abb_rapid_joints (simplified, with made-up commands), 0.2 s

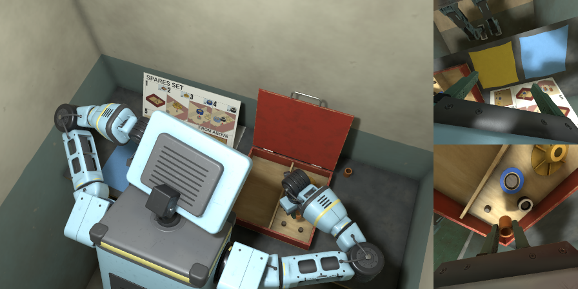R joints 110 68 -91 129 -92 99 9, 358 -329 123, -11 -16 -98, 79 -61 1, 28. L joints 129 44 -68 133 121 -104 67, 298 169 313, 0 -1 -100, 48 88 -1, 110. Torso joints 435. Base. Camera -157 -348 1591, 40 24 -88, 38 -92 -8
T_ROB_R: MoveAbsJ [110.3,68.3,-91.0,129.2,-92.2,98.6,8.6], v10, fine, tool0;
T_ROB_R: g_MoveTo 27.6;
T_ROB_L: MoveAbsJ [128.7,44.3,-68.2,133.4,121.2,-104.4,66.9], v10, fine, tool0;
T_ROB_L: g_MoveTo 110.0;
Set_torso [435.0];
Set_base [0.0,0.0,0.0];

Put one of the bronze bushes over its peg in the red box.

T_ROB_R: MoveAbsJ [109.8,66.1,-90.8,133.8,-89.9,98.5,21.5], v200, fine, tool0;
T_ROB_R: g_MoveTo 0.0;
T_ROB_L: MoveAbsJ [128.8,44.2,-68.2,133.4,121.3,-104.4,67.0], v10, fine, tool0;
